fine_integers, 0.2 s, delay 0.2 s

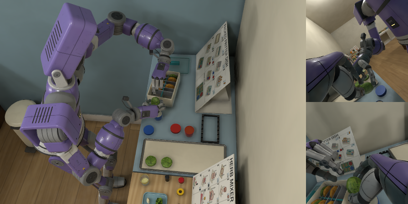R 379 139 132, 18 84 -51, 98 -22 0, 42, tips 15 16 124, 24 72 125, 6 74 125, -10 42 56. L 382 177 178, -11 -49 -87, 19 85 -50, 16, tips 15 -25 124, 15 -69 126, 7 -43 75, -10 -40 66. Base. Camera 512 -770 1395, -9 58 -81, 100 5 -8
37920,13887,13182,-17917,-14370,-10153,4163,1506,1631,12405,2406,7195,12505,617,7393,12492,-985,4241,5608,38236,17657,17848,-3322,-29620,7918,1563,1505,-2544,12418,1543,-6874,12562,667,-4341,7451,-974,-4030,6617,0,0,0

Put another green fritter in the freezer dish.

37801,14137,13328,-17804,-14222,-10280,2706,1508,2322,12321,2361,6897,12473,604,7031,12402,-982,4197,5633,38270,17651,17803,-3302,-29620,7929,1549,1517,-2524,12421,1536,-6878,12560,663,-4338,7412,-974,-4029,6581,-4,-8,-4
